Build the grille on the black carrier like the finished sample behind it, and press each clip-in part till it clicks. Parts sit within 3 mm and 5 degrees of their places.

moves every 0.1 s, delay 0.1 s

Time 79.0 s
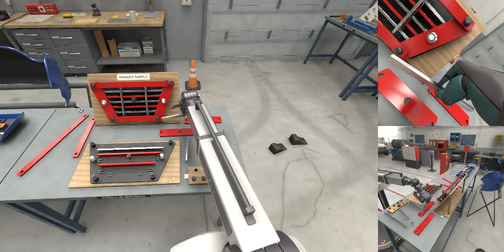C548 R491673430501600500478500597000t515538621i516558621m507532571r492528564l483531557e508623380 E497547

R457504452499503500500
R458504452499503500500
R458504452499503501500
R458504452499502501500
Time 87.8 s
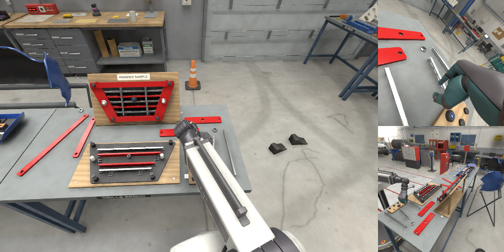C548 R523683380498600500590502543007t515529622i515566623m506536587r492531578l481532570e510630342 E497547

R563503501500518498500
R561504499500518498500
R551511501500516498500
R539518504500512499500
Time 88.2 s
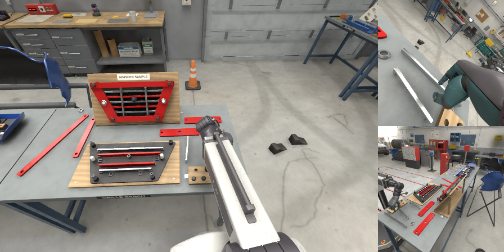C548 R550684381499600500599501516007t515529622i515566623m506536587r492531578l481532570e528631348 E497547

R522521505500507499500
R509520503
R503512501
hold
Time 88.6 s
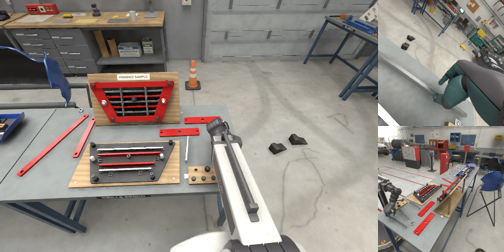C548 R561692382500600500600500504007t515529622i515566623m506536587r492531578l481532570e536638353 E497547

hold
hold
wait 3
R498507500
R496514499t500502500i500502500
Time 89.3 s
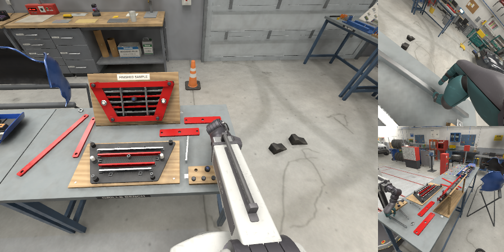C548 R561693382500600500600500504007t515529622i515566623m506536587r492531578l481532570e536639353 E497547

R497515500t500505500i500499500
R499512500t500505500
R500507500t500505500
Rt500504500i500498500
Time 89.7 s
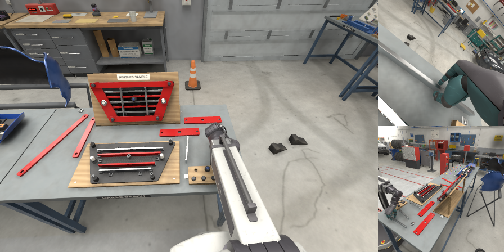C548 R560699381500600500600500504003t515533622i515566623m506536587r492531578l481532570e535644352 E497547

Rt500504500i500497500
R501500501t500504500i501497500
Rt500504500i501496499
Rt500504500i501495499
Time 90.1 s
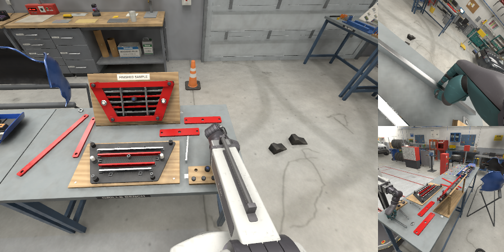C548 R560700381500600500600500504000t515537622i516563622m506536587r492531578l481532570e535644352 E497547

Rt500501499i500501500
Rt500505497i500497499m500500499r500500499l501500500
Rt501510495i501492498m500498496r500499496l501499497
Rt501513495i502487497m500498496l502499496
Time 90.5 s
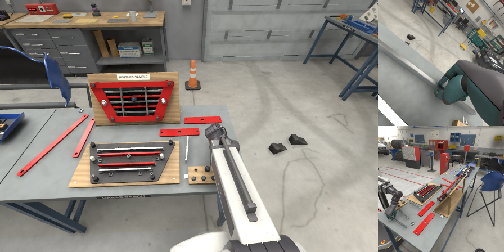C548 R560700381500600500600500504000t515539622i516562622m506536587r492531578l482532570e535644352 E497547

R500498501t501511496m500498496r500499496
R500486501m500498496r500499496l502500496
R497472501500499500500t501514495i501488497m500498496r500499496l501499496
R484464500500494500500i501489497m500498496r500499496l501499496
